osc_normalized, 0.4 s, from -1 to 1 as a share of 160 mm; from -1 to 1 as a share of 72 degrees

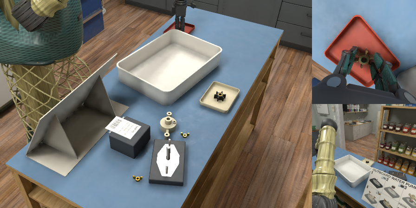R 685 252 31, 0 -1 -100, 13 -99 1, 47. Base. Camera 799 -1484 989, -11 74 -67, 99 14 0

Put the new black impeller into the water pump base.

[0.000, 0.000, 0.023, 0.000, 0.000, 0.000, -0.18, 0.000, 0.000, 0.000]
